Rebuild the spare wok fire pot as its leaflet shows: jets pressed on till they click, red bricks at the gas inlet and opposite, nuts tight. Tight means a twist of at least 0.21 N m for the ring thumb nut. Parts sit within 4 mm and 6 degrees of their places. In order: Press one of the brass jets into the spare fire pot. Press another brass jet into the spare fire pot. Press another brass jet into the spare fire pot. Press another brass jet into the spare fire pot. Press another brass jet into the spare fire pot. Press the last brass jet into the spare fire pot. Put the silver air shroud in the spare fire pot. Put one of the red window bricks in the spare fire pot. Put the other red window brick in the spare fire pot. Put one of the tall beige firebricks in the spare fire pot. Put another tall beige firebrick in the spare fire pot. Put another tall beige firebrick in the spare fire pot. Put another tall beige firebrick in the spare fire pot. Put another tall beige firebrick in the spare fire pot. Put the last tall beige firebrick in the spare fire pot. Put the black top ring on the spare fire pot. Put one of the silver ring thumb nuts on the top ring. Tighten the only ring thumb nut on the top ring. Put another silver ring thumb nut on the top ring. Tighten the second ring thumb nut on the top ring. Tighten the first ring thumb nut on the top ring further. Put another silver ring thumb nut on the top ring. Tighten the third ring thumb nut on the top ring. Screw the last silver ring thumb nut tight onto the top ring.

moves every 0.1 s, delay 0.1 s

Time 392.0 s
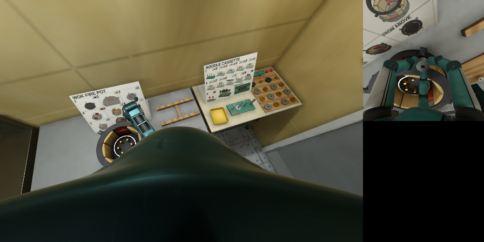C567 R430695336500600499574500433021t500480652i516509652m484509652e484638272

R499499501501493500500t500516492i481489489m519488488
R499499501500482500500t500499500i499500500m501500500
R500499501500466500500i501500500m499500500
R500499501500452500500t500499500i501500500m499501500
R499500501500444500500t500499499i501500499m499501499
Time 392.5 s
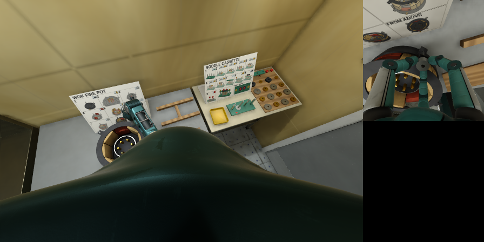C567 R430695336500600500592500462026t500477653i518510653m482510653e484638274

R499500501500440500500t500498499i501501499m498501499
R500500500500439500500t500492499i507504499m491505499
R500499500499439500500t500493500i507504500m491505499
R500500501499438500500t500496501m494504500
R500500501499441500500t500500501i500500501m501500501
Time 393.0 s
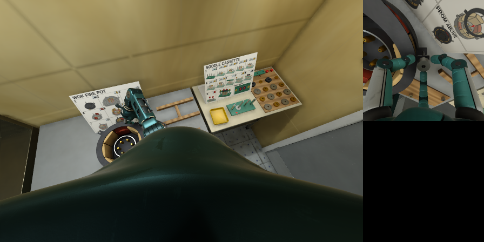C567 R430695336501600500578499563042t500470652i524514652m474515652e478629289

R500499499499464500500t500507501i493496501m508496501
R500499499499496500500t500512500i490494500m510494500
R501500500500528500500t500513500i489494500m511494500
R501500500500549500500t500503498i496498498m504498498
R501500499500559500500t500511494i486492492m516491491
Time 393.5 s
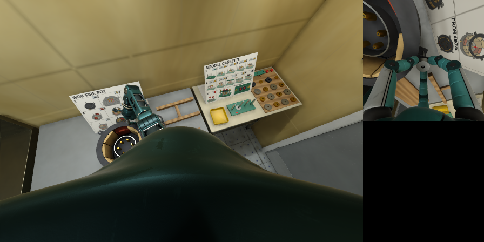C567 R430694336500600500566500575025t500479654i517510654m481511654e474622295

R501501500500562500500t500522487i472484480m529483480
R500500500500563500500t500529483i465480472m534480473
R500499500501562500500t500528483
R500499500501560500500m533481474
R501499500501556500500
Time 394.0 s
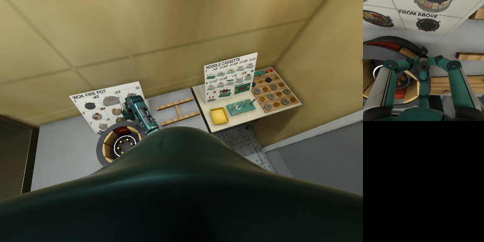C567 R431695336501600499599499486022t500481651i516509652m483510651e483636279

R500498500501539501500t500514493i481489489m518489490
R500498500501510501500t500500501i499500500m501500500
R501499500501481500500t500499500i501500500m499500500
R501499500500459499500t500498500i501500500m499501500
R501500501500447500500t500499499i501500499m499500499
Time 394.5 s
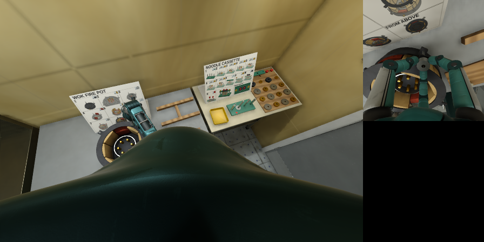C567 R430695336500600499585500447026t500479652i518511653m482511652e484638273

R500500501499441500500t500499499i502501499m498501499
R500501500499439500500t500493500i507504500m494504500
R500500500500439500500t500492500
R499499500500439501500t500494501m495503501
R499499501499438500500t500499500
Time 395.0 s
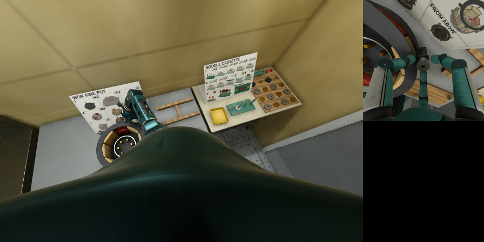C567 R430695336501600501584499554041t500470652i525514652m476514652e479630287

R500499500499450500500t500504500i496498500m503498500
R500499499499480500500t500510500i490494500m509495500
R500500499499513500500t500511500i490494500m510494500
R500500500500540500500t500511500i490494500m510494500
R501500500500555500500t500502500i495497499m500500499
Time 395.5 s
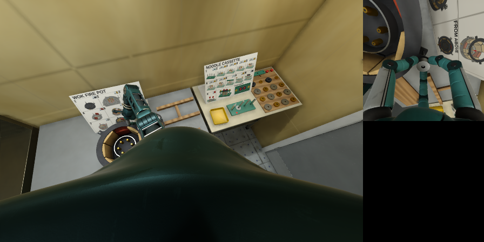C567 R430695336500600499559500581026t500479653i518510653m481511653e473621296

R501500500500561500500t500508496i488493493m513493493
R501501500500563500500t500520489i474485482m526485482
R501501500500563500500t500530482i464479470m536479472
R501500500501561500500t500529482
R501499500501558500500
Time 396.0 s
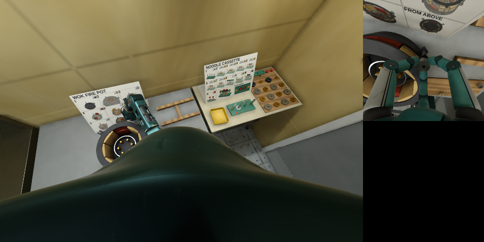C567 R431695336501600498599499486022t500481652i516509652m483510652e483635280

R501499500501550500500t500521488i471483480m527484482
R500499500501525500500t500508497i489494495m510494495
R501499500502496500500t500499500i500500501m499500500
R501500500501469500500t500499500i501500500
R501500500500453500500t500498500i501501500m499501500
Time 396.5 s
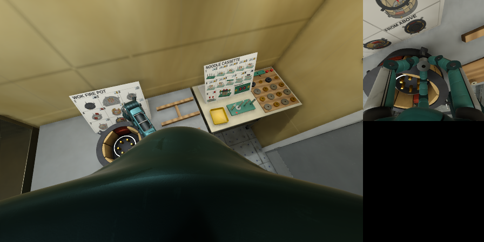C567 R430695336500600500584500446025t500479652i518510654m482511652e484638273

R500500501500444500500t500499499i501501499m499501499
R500500501500440500500t500495500i506503499m495503500
R500500501500438500500t500492500i508505499m493504500
R500499501499438500500t500492500i506504499
R499499501499438500500t500497500i503502500
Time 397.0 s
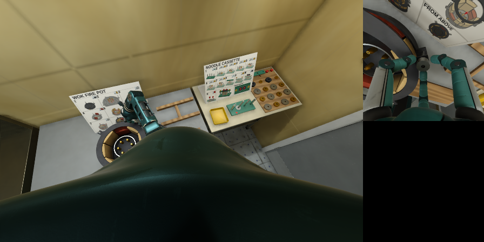C567 R430695336501600500594499534036t500473652i523513652m478513652e480632285

R499499500499441500500t500501500i499499500m501500500
R500499499499465500500t500508500i493496500m507496500
R500499500499496500500t500511500i490494500m510495500
R501500500500528500500t500511500i490494500m510494500
R501500500501549500500t500509500
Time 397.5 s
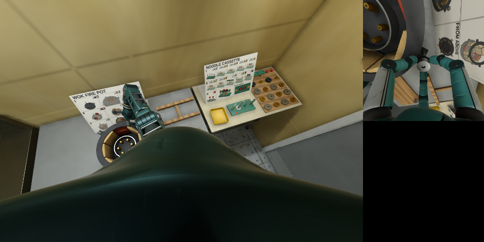C567 R430695336500600499552500586027t500478652i519511652m481511653e472619297

R501500500501559500500t500507496i491495495m511494494
R501501500500562500500t500518489i477486483m524486483
R501501500500563500500t500527482i466480471m534480472
R500500500500563500500i467481473m532481474
R501499500501560500500
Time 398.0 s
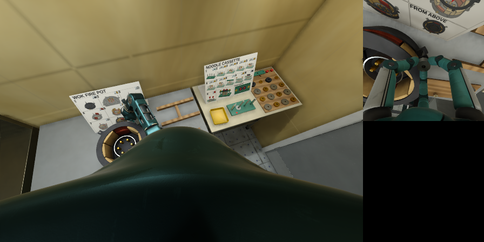C567 R431695336501600499600499509022t500480651i517510651m484509652e482634282

R501499500502556500500t500525485
R501499501502543501500
R501498501501522501500
Rt500522487i470482477m529484478
Rt500523486i469482476m530483477
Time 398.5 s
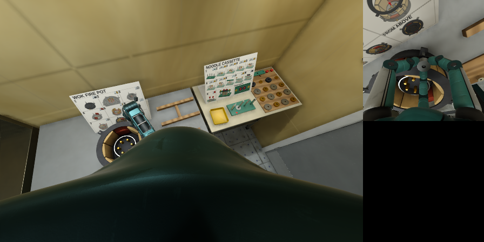C567 R430695336499600499574500433021t500481651i517510651m484509651e484638272

R501498500501500500500t500525485i467481474m532482475
Rm532482475
Rm532482475
R501498501501496500500t500513493i482489489m518490489
R501498501500488500500t500499500i499500500m501500500
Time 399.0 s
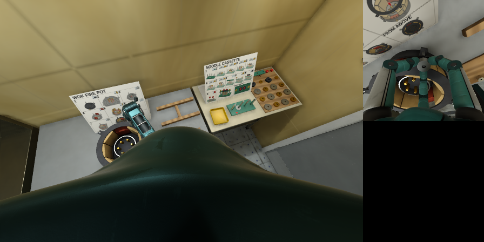C567 R430695336500600499574500433021t500481651i517510651m484509651e484638272

R501499500500475500500i501500500m499500500
R501499500500459500500t500499500i501501500m499500500
R501500501500447500500t500499499i501501499m499500499
R500500501500441500500t500498499m499501499
R500500500499439500500t500493500i506503500m493504500
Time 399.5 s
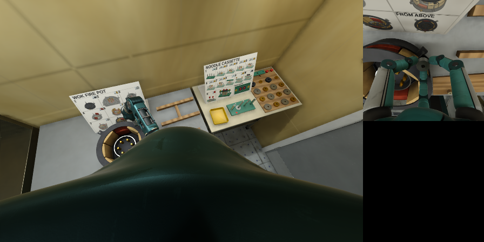C567 R430695336501600500600499491028t500477651i519511652m481511652e483636277

R500500500499439500500t500491501m493504501
R499499501499438501500t500494502i505503501
R499499500499438500500t500499501
R499498499499450500500t500503500i497498500m504498500
R500499499499480500500t500509500i491495500m509495500
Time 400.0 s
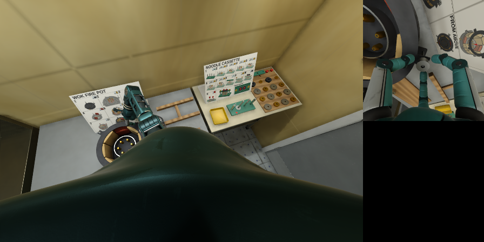C567 R430695336501600501554499584042t500470652i525514652m475515652e474623295

R501500500499513500500t500511500i490494500m510494500
R501500500500540500500t500511500i490494500m510494500
R501500499500555500500t500505500i496498500m500500499
R501500500500561500500t500509496i489494494m512493493
R500501500500562500500t500520488i475486482m526485482
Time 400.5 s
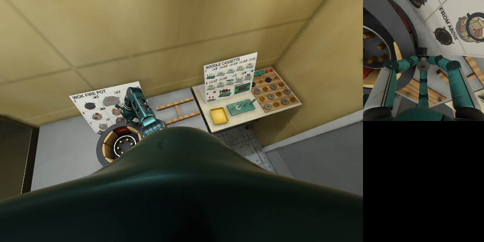C567 R430695336501600500587500550025t500478654i518510654m482511653e477627291

R500501500501562500500t500530481i464479470m536479472
R501500500501561500500
R501499500501558500500t500528483
R501499500501550501500t500521488i472484480m527484481
R500499500501525501500t500508497i489494495m510494495
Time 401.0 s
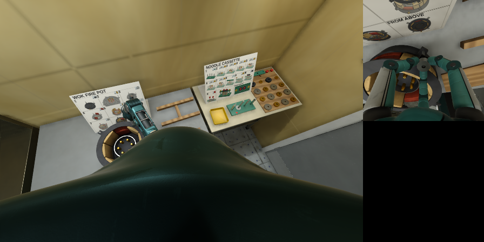C567 R430695336501600498590499457022t500480652i516510652m484509652e484637275

R501499500501496500500t500499500i500500501m499500500
R501499500501469499500t500499500i501500500
R501500500500452499500t500499500i501501500m499501500
R500500501500443500500t500499499i501501499m499501499
R500500501499440501500t500495499i506503499m495503499
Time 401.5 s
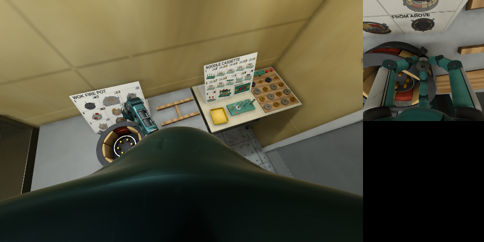C567 R430695336501600500598499480027t500477652i519511653m482511652e483637276

R500500500499438501500t500491500i508505499m493504500
R500500500499438500500i506504500
R499499501500438500500t500498501
R499499500499441500500i499500501m500500501
R500499499499465500500t500507500i494496500m506497500
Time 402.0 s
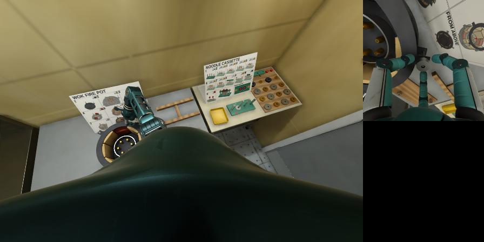C567 R430695336500600501562499578043t500469652i526515652m475514652e476625293

R500499499499496500500t500512500i490494500m510494500
R501500500500528500500t500512500i489494500m510494500
R501499501500549500500i494497500m505497500
R501500500500559500500t500510494i488493492m513493492
R501501500500562500500t500520487i474485480m525485481
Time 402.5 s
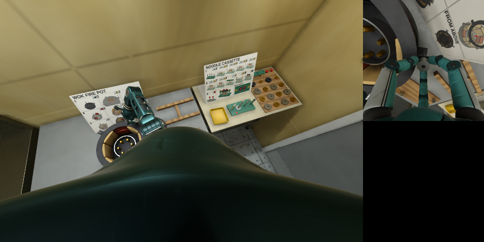C567 R430695336501600500580500560025t500479654i518511654m482510653e476625292

R500501500500563500500t500528481i465480470m533481472
R500499499501563500500t500527483i467481474m531482475
R500498499502560500500t500526485i470482477m529483478
R499498500501556501500t500520489i476486484m523487485
R499498501501543501500t500523487i473484481m526485482
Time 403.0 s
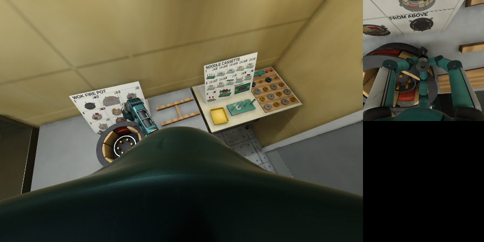C567 R431695336501600499590499457021t500480651i516509651m484509651e484637276

R499498501501522501500t500526485i470482478m529483479
Rt500527484i469481476m530482477
Ri469481476
Ri469481476
Ri469481476
hold
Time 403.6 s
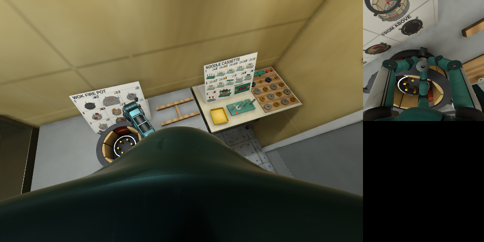C567 R430695336499600499574500433021t500480651i516509651m485509651e484639272

R499498502501500500500t500515493i483489490m516490490
R499498501501499500500t500501500i499500500m501500500
R499498501500497500500t500499500i501500500m499500500
R499498501500497500500t500499500i501500500m499501500
R500499501500486499500t500498499i501500499m499501499
R500500500500466499500t500497499i501501499m499501499
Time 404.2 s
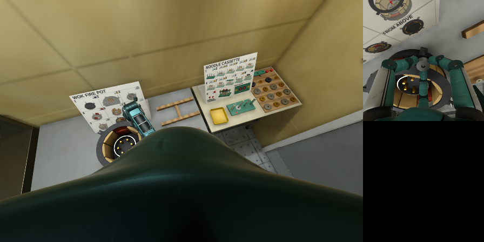C567 R430695336499600500577500436026t500478652i519511652m482510652e484639272

R500500500500451500500t500494500i506504500m493504500
R500501501499445500500t500495501i508504501m493504501
R500500501499454501500t500503501i498499501m502499501
R500499501499476501500t500510501i491495501m508495501
R501500500500495500500t500511500
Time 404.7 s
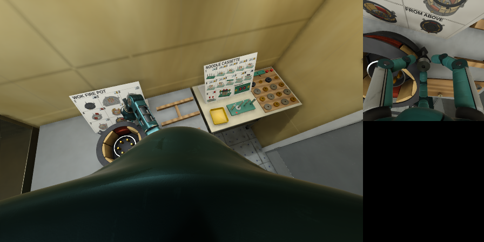C567 R430695336500600500600500506038t500473652i524514652m477513652e482634281

R500500499500503500500t500511500i490494500m510494500
R500500499500510500500t500507496i490494494m510494494
R501501499500523500500t500516490i478487485m522487485
R500501500500534500500t500526482i467481473m533481473
R499500500500538500500t500529481i467481473m533481473
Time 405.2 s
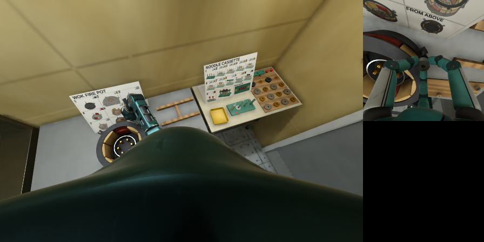C567 R430695336500600500600500496023t500479653i516509652m483510652e483635279

R499499500500539500500t500529482i468482474m532481474
R499499501501539500500t500529483i469482475m532481475
R499498501501532500500i468481475m531481475
R500499501501518500500i467480473
R502499501500507500500
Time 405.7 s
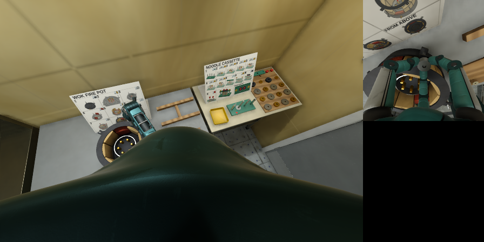C567 R430695336500600500578500437021t500482651i518510652m485509651e484638272

Rt500525485i465479473
hold
hold
R503499500500500500500t500514493i478487488m519489489
R503499500500499500500t500501499i498499499m502499499
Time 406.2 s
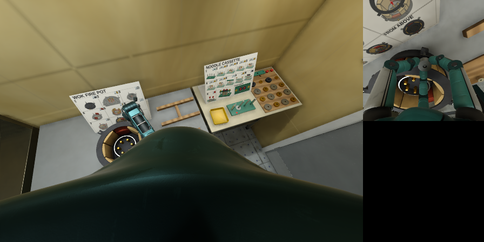C567 R430695336500600500575500434021t500483651i519511652m485509651e484638272

R503499501500498500500t500499500i501500500m499500500
R503499501500494500500t500499500m499501500
R503500500500477500500t500499500i501501500
R502501500499458499500t500499499i502501500m499500499
R502501500499446499500t500492500i506503500m493504500
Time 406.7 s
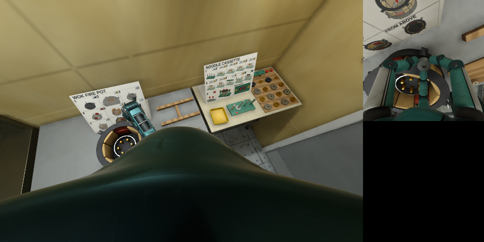C567 R430695336500600500580500440026t500479652i520512652m482511652e484638273

R500500501500445501500t500497501i498499500m498501501
R499499500500464502500t500497501i492495500m498501501
R499499500499487501500t500498501i489494500m499501501
R500500499499500500500t500501500i495497500m501499500
R500500499499505500500t500512496i489493493m514492494
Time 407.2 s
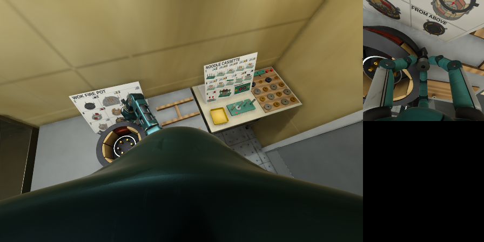C567 R430695336500600500599500511031t500473652i517510653m478513652e482634281

R500500499500516500500t500523490i476486482m528484484
R500500499500529500500t500528484i467481471m534480474
R500499498500537500500i468481473
R500499497500539500500t500524486
R500499497500540500500t500523487i469483475
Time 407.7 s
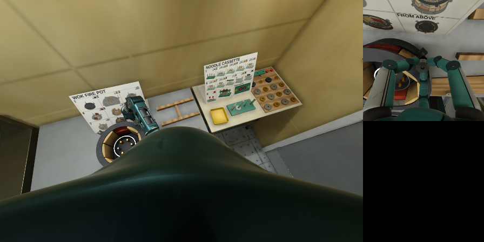C567 R431695336500600499597500477021t500481650i514508651m481511651e484636276

R499498497500539501500m534481474
R497499500501526501500t500526485i470483476m531483476
R497499502501512500500m529483478
R497499502
hold
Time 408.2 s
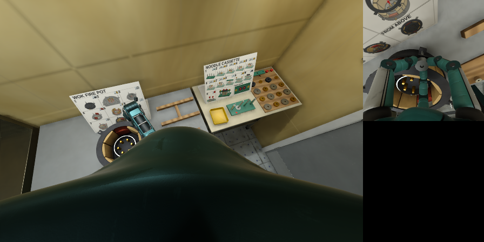C567 R431695336500600499576500435021t500477651i514508650m485509650e484639272

hold
Rt500516492i482490489m518490489
R497498502t500502499i498499499m502499499
Rt500499500i501500500m499500500
R497497502t500499500i501500500m499501500
R498495502500500500500t500498500i500500499m499500499
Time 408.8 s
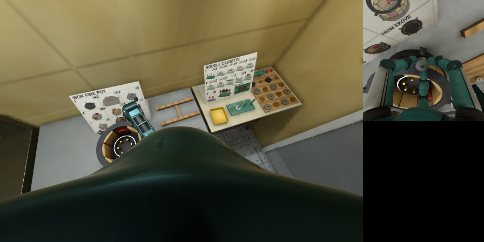C567 R430695336500600500575500434026t500476651i517510651m482510651e484639272

R499492501500498500500t500497500i500500499m499500499
R500487501500496501500t500495501i507504500m494503500
R500484500500495501500i509505500m493504501
R500485499500496500500t500498501i508505501
R498488496500496499500i504502501m497502501
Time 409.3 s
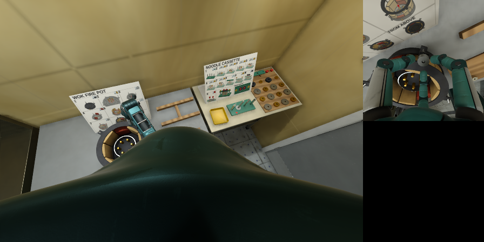C567 R430689336499600500579500438040t500471652i524514651m476514651e484638272

R495489490500492500500t500499500
R491489482500486500500
R487490472500478500500
R482491464499471500500
R478495457499465500500
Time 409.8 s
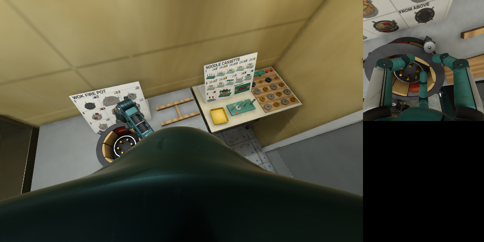C567 R426683327500600500592500460044t500470652i527515652m474515652e483639270

R476499452500462500500
R476501450500461500500
R475500450499460500500
R475500451499460500500
R475500450499460500500
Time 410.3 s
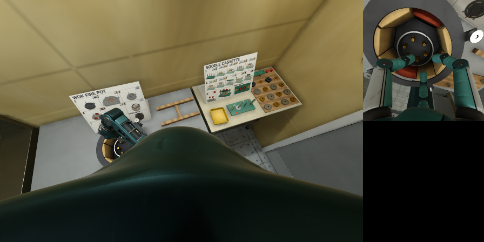C567 R413683302500600500596500528044t500470652i527515652m474515652e480640266

R475500450499460500500
R475500451499460500500
R475500451499460500500
R476500451499460500500
R477503454499463500500
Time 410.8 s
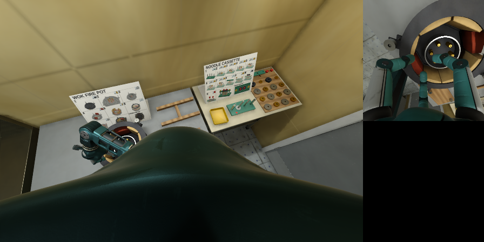C567 R401683276500600501554499584044t500470652i527515652m474515652e470636263

R480505459499468500500
R484507468499475500500
R489508477500481500500
R494509487500489500500
R497508495500495500500
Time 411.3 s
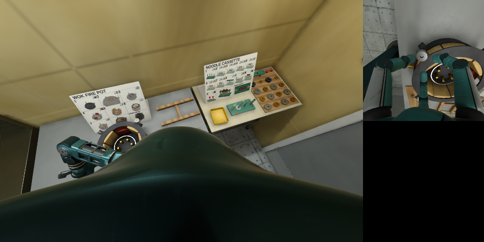C567 R392686259500600501508499600044t500470652i527515652m474515652e458630259

R499504499
R500501500
hold
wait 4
R500501500
hold
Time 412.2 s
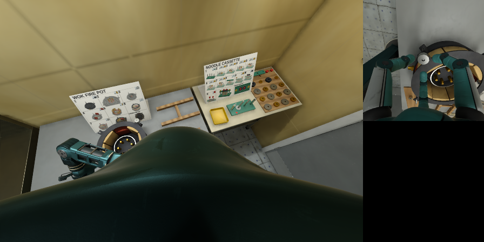C567 R392688258500600500506500600044t500470652i527515652m474515652e456629258

hold
hold
R500503500
R500507500
R500511500
R500514500
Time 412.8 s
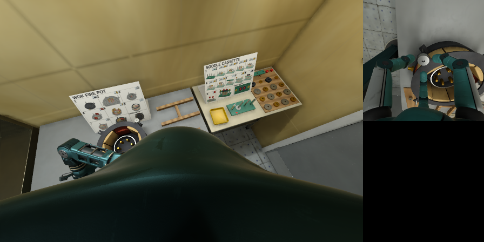C567 R392690258500600500506500600044t500470652i527515652m474515652e456629258

R500513500
R500509500t500502500i498499500m502499500
R500504500500501500500t500508500i493496500m506496500
R501502500500503500500t500511500i490494500m510494500
R501501499500505500500t500511500i490494500m510494500
